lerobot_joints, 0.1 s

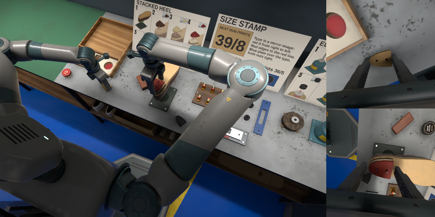R joints 108 27 -100 113 -76 82 -2, 521 -76 194, -1 0 -100, 100 -7 -1, 76. L joints 90 51 -106 120 81 -76 -132, 513 260 20, 0 0 -100, -38 -93 0, 59. Torso joints 663. Camera 113 -326 991, 35 21 -91, 36 -93 -7
{"right_j1.pos": 107.8, "right_j2.pos": 27.0, "right_j3.pos": -100.4, "right_j4.pos": 113.2, "right_j5.pos": -76.1, "right_j6.pos": 82.1, "right_j7.pos": -2.5, "right_grip.pos": 59, "left_j1.pos": 89.7, "left_j2.pos": 51.0, "left_j3.pos": -106.1, "left_j4.pos": 119.5, "left_j5.pos": 81.2, "left_j6.pos": -75.8, "left_j7.pos": -132.5, "left_grip.pos": 46, "t1.pos": 663.3}

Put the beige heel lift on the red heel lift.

{"right_j1.pos": 108.3, "right_j2.pos": 27.2, "right_j3.pos": -100.0, "right_j4.pos": 113.4, "right_j5.pos": -75.7, "right_j6.pos": 82.3, "right_j7.pos": -2.2, "right_grip.pos": 61, "left_j1.pos": 94.5, "left_j2.pos": 50.0, "left_j3.pos": -103.6, "left_j4.pos": 121.1, "left_j5.pos": 86.9, "left_j6.pos": -79.7, "left_j7.pos": -115.9, "left_grip.pos": 38, "t1.pos": 661.2}
